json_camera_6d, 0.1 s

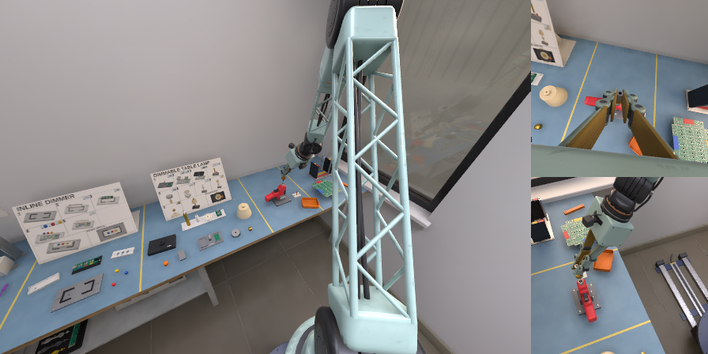R 120 -29 1103, -29 38 88, 86 -30 42, 11. Camera 866, 0 -81 -59
{"arm": {"position": [0.120, -0.029, 1.103], "rotation": [-0.427, -0.872, 0.241, 0.857, -0.305, 0.415], "gripper": 0.011}}

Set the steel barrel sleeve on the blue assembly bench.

{"arm": {"position": [0.119, -0.045, 1.092], "rotation": [-0.428, -0.871, 0.241, 0.856, -0.305, 0.419], "gripper": 0.000}}
